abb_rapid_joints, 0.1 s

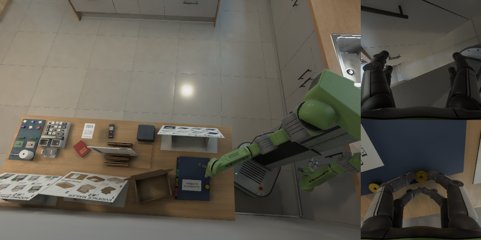R joints 36 -28 60 52 31 -101 160, 356 -401 819, 0 0 -100, -97 -25 0, 21, tips 18 -18 146, 18 19 146, -18 8 142, -18 -4 142. L joints -13 -40 21 55 39 -111 -138, -102 224 698, -81 13 -57, 58 -2 -82, 126, tips 19 74 147, 18 -74 146, -18 -74 147, -18 74 147. Torso joints 825. Base. Camera 596 -492 2199, -31 -19 -93, -52 85 0
T_ROB_R: MoveAbsJ [36.2,-27.6,59.5,52.1,31.2,-101.0,160.5], vmax, fine, tool0;
T_ROB_R: g_MoveTo 20.8;
T_ROB_R: Set_thumb [18.0,-17.6,146.2];
T_ROB_R: Set_index [18.4,19.2,146.2];
T_ROB_R: Set_middle [-18.4,7.7,142.1];
T_ROB_R: Set_ring [-18.4,-4.0,141.8];
T_ROB_L: MoveAbsJ [-13.1,-39.7,20.6,54.9,39.3,-110.7,-137.8], vmax, fine, tool0;
T_ROB_L: g_MoveTo 126.1;
T_ROB_L: Set_thumb [18.5,74.4,146.9];
T_ROB_L: Set_index [18.4,-74.3,146.2];
T_ROB_L: Set_middle [-18.4,-74.0,147.0];
T_ROB_L: Set_ring [-18.4,73.9,146.8];
Set_torso [824.6];
Set_base [0.0,0.0,0.0];

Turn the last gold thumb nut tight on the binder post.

T_ROB_R: MoveAbsJ [36.2,-27.8,59.6,52.3,31.3,-101.1,160.4], vmax, fine, tool0;
T_ROB_R: g_MoveTo 23.2;
T_ROB_R: Set_thumb [18.0,-19.2,146.3];
T_ROB_R: Set_index [18.4,20.5,146.4];
T_ROB_R: Set_middle [-18.4,9.0,142.4];
T_ROB_R: Set_ring [-18.4,-5.4,142.2];
T_ROB_L: MoveAbsJ [-13.0,-39.7,20.7,54.9,39.2,-110.7,-137.9], vmax, fine, tool0;
T_ROB_L: Set_thumb [18.5,74.2,146.9];
T_ROB_L: Set_middle [-18.4,-73.9,147.0];
T_ROB_L: Set_ring [-18.4,73.8,146.9];
